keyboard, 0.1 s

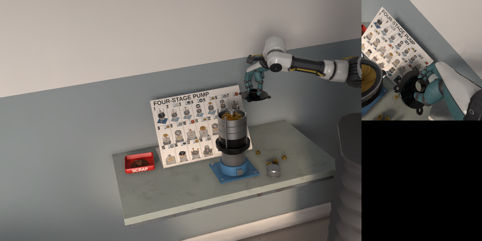R 254 572 1450, 0 100 1, -46 -1 89, 35, tips 15 21 124, 25 71 125, 7 71 125, -10 43 56, -22 42 51. Base. Camera 880, -4 43 90, 100 9 0

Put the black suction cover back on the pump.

> a17 r1 s18 x15
